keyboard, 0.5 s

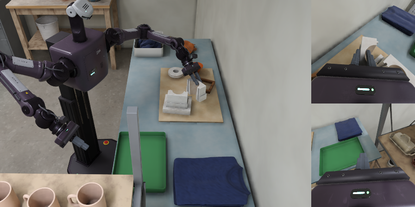R -321 949 823, 77 58 -26, -32 0 -95, 0. L 256 1048 1432, 47 62 -64, -80 -1 -60, 20. Base. Camera 1232, -1 65 76, 100 1 0

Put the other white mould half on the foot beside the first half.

L> a42 f3 w20 k1 q19 j1 x20
